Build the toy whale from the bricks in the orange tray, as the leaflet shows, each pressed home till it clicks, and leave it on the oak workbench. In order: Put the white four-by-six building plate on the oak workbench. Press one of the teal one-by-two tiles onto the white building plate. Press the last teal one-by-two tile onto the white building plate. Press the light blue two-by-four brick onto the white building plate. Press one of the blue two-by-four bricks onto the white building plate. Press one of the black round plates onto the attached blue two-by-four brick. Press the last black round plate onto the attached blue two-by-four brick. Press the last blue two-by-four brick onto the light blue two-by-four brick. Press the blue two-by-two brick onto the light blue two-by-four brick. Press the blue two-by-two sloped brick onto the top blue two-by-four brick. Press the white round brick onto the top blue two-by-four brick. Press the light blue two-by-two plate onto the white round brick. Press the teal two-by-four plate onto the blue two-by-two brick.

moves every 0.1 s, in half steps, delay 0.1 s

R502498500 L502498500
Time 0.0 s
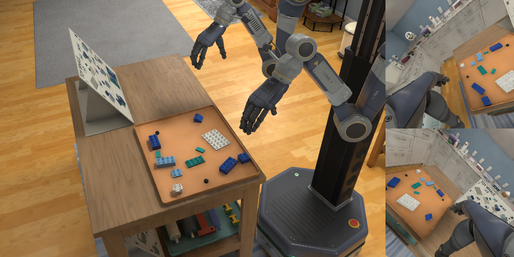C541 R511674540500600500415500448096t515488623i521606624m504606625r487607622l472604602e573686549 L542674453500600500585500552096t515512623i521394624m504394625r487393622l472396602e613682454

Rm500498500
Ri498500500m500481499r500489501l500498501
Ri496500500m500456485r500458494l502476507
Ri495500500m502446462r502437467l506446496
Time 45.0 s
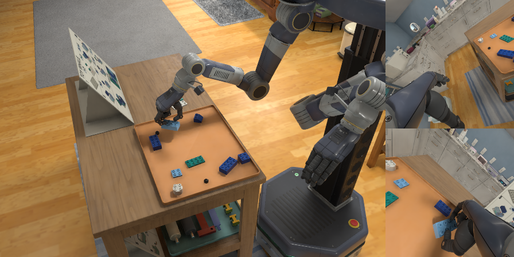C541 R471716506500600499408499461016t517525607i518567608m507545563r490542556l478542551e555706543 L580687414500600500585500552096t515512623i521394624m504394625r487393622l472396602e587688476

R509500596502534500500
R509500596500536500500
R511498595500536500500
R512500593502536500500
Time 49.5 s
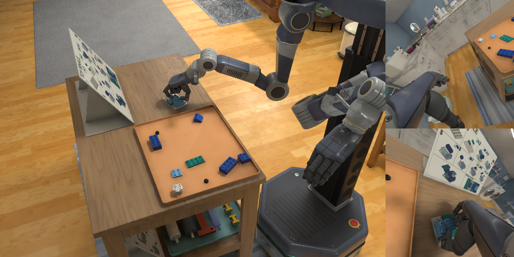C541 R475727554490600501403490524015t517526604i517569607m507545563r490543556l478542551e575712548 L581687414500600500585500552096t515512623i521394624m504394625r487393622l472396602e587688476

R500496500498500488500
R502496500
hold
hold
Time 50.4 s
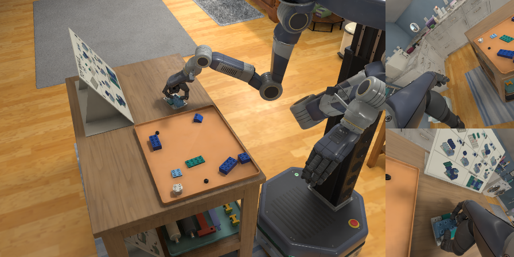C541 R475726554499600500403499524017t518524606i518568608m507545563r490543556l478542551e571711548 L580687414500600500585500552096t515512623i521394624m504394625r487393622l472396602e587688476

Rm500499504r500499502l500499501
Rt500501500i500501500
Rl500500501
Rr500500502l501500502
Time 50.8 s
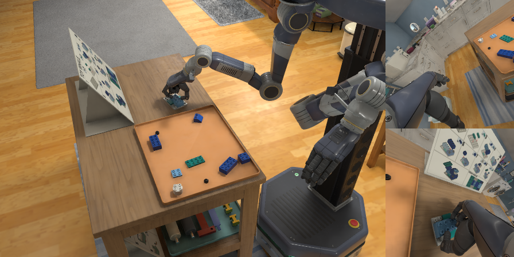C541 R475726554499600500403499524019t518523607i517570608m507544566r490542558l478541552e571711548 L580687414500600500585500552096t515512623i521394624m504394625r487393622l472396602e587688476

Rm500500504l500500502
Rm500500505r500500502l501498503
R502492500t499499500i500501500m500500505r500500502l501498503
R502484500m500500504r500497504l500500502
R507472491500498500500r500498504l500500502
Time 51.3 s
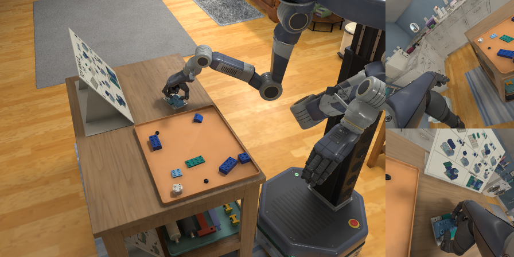C541 R475726554499600500403499524019t517523607i517571608m507544571r490542560l479539555e570711548 L580687414500600500585500552096t515512623i521394624m504394625r487393622l472396602e587688476

R514464476500496500500r500499504l500500502
R525466452500494500500
R537478427500492500500l500500502
R543490412500492500500r500500501
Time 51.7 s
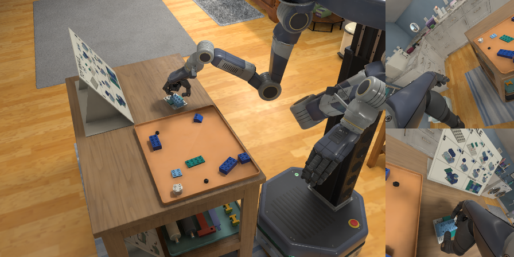C541 R478719548498600500402498521020t517523607i517571608m507544574r490540565l478539558e569711547 L580687414500600500585500552096t515512623i521394624m504394625r487393622l472396602e587688476

R545494410500492500500
R545496410500490498500
R545496410500490498500l501500500
R545498410500492498500
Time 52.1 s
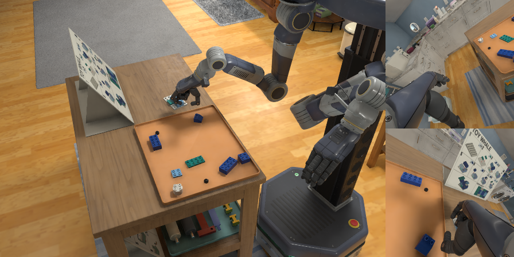C541 R487718529498600500401498515020t517523607i517571608m507544574r490540566l478539559e574711546 L580687414500600500585500552096t515512623i521394624m504394625r487393622l472396602e587688476

R545498410500492498500
R545496410500490500500
R545496412500490500500
R545496412500490498500
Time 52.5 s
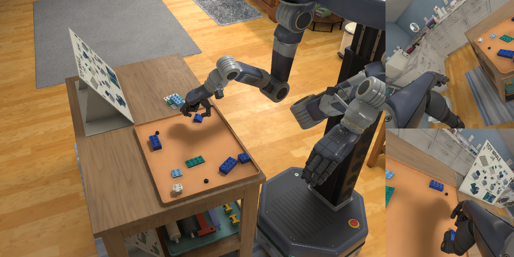C541 R496717509499600500400499508020t517523607i517571608m507544574r490540566l479539559e575711545 L580687414500600500585500552096t515512623i521394624m504394625r487393622l472396602e587688476

R545496410498490498500
R543496410498492500500
R543496410500492500500
R545496410500490500500
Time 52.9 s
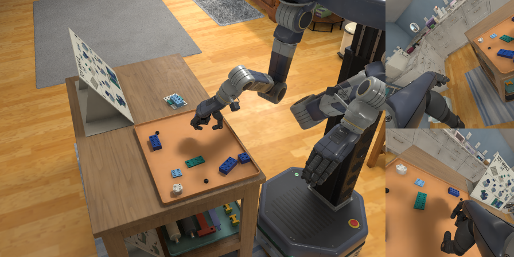C541 R506717489499600500400499501020t517523607i517571608m507544574r490540566l479539559e571711541 L580687414500600500585500552096t515512623i521394624m504394625r487393622l472396602e587688476

R545496412500490498500
R543500414500490498500e472486462
R542504417500492500500
R534512432498494500500
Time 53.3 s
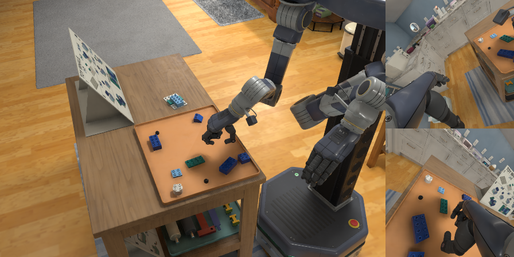C541 R515716469500600500400500494020t517523607i517571608m507544574r490540566l479539559e565708533 L580687414500600500585500552096t515512623i521394624m504394625r487393622l472396602e587688476

R524522458
R511522480500498500500
R505510493500498500500
hold
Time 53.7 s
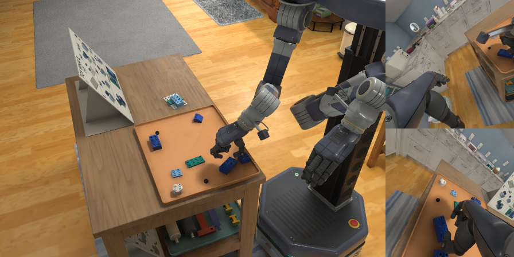C541 R521720459500600500400500491020t517523607i517571608m507544574r490540566l479539559e564706528 L580687414500600500585500552096t515512623i521394624m504394625r487393622l472396602e587688476

hold
R500500502
hold
hold
hold
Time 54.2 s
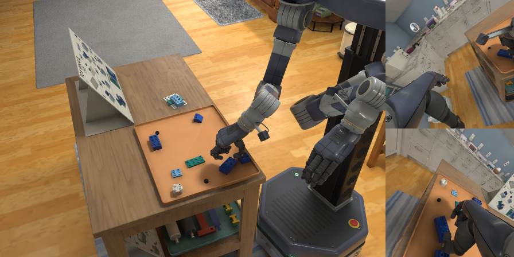C541 R521721459500600500400500491020t517523607i517571608m507544574r490540566l479539559e565707528 L580687414500600500585500552096t515512623i521394624m504394625r487393622l472396602e587688476

hold
R502512502
R502526502
R500526502
R500520502
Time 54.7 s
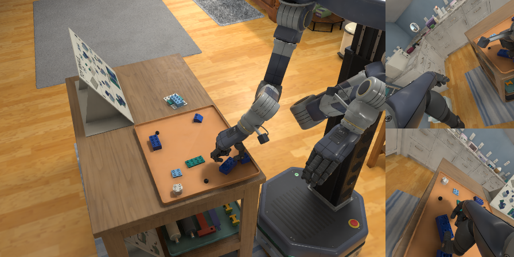C541 R521724459500600500400500491020t517523607i517571608m507544574r490540566l479539559e565707529 L580687414500600500585500552096t515512623i521394624m504394625r487393622l472396602e587688476

R502514502
R502508500
hold
hold
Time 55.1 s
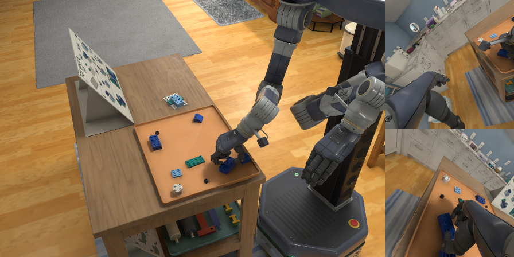C541 R521727459500600500400500491020t517523607i517571608m507544574r490540566l479539559e566708531 L580687414500600500585500552096t515512623i521394624m504394625r487393622l472396602e587688476

Rt500504500i500496500
Rt501505500i501495500
Ri501495500
Rt500499500i500499500
Rt500501499i500498499r500500499
Rt500502498i500496498m500500497r500500498l500500498
Rr500500497
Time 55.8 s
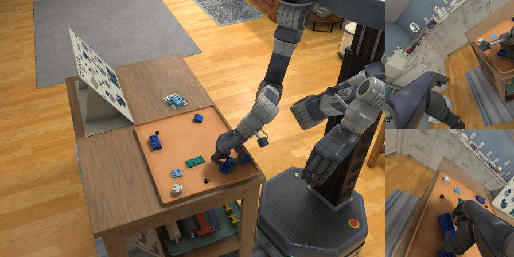C541 R521727459500600500400500491016t517525607i517568608m507544574r490540566l479539559e566708531 L580687414500600500585500552096t515512623i521394624m504394625r487393622l472396602e587688476

Rt500504499m500500497r500500497l500500497
R500498502i501496499m500500497r500500497
R500496502i501495499m500500497l500500498
R500490502t500505498i501494498m500500497r500501498l500501498
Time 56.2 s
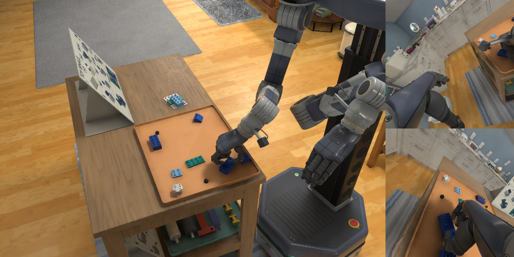C541 R521727459500600500400500491015t517525607i517567607m507544570r491540562l479540556e566708531 L580687414500600500585500552096t515512623i521394624m504394625r487393622l472396602e587688476

R502482502
R502476502t501507497i501493497m500500497r500501497l500501498
R502470500
R502470500
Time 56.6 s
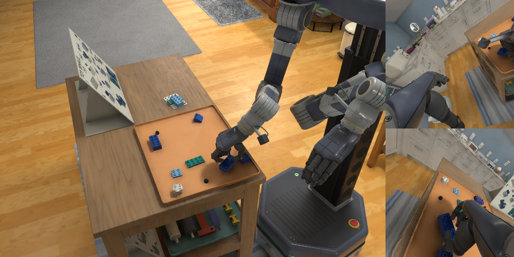C541 R521724459500600500400500491015t517525607i517567608m507544566r491541560l479541554e566707530 L580687414500600500585500552096t515512623i521394624m504394625r487393622l472396602e587688476

R502480502t500507498m500501498r499501498l500501498
hold
hold
Rm500500499r500501499
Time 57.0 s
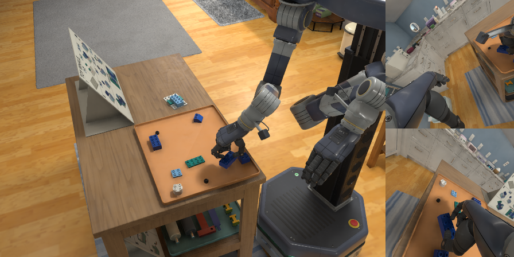C541 R521720459500600500400500491015t517525607i517567608m507544564r490541557l478542552e564706528 L580687414500600500585500552096t515512623i521394624m504394625r487393622l472396602e587688476

R499498504
R491486520500502500500
R482478539500504500500
R469480563500506500500
